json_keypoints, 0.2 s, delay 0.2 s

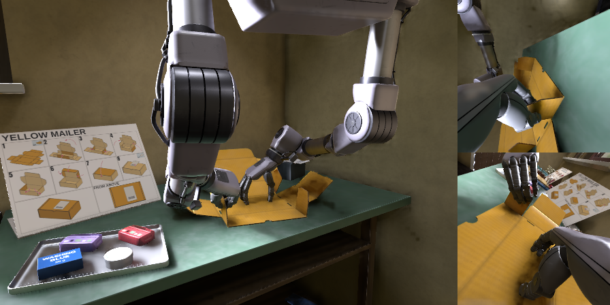R 347 -35 787, 1 0 -100, 11 99 1, 66, tips 14 6 125, 24 87 125, 5 87 125, -14 87 122, -36 86 109. L 247 112 821, 67 -9 -74, 6 100 -7, 0, tips 15 -39 124, 21 -52 124, 5 -52 125, -11 -52 122, -29 -50 110. Base. Camera -532 334 1109, 94 -29 -17, -30 -95 -3
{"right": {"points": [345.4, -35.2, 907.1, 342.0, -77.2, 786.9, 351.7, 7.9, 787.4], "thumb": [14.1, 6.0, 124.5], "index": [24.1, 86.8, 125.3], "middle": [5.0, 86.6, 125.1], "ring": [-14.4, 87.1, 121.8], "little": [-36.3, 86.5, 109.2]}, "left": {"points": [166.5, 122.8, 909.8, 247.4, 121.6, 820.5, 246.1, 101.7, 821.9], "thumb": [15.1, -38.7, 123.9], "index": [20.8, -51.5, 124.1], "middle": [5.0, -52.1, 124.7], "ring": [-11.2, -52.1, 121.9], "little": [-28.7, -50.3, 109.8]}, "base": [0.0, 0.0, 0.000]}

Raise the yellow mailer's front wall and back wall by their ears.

{"right": {"points": [338.8, -39.0, 896.2, 335.3, -70.6, 775.2, 343.4, -0.5, 777.2], "thumb": [21.1, 10.9, 124.4], "index": [23.9, 86.1, 125.4], "middle": [5.0, 86.1, 125.5], "ring": [-14.8, 87.3, 121.8], "little": [-36.5, 86.6, 108.9]}, "left": {"points": [177.1, 121.2, 918.2, 251.9, 120.4, 823.9, 250.7, 100.4, 825.2], "thumb": [20.2, -74.3, 104.8], "index": [19.8, -36.3, 116.6], "middle": [5.0, -42.1, 119.7], "ring": [-10.2, -45.4, 119.0], "little": [-28.3, -49.8, 109.7]}, "base": [0.0, -0.1, 0.000]}
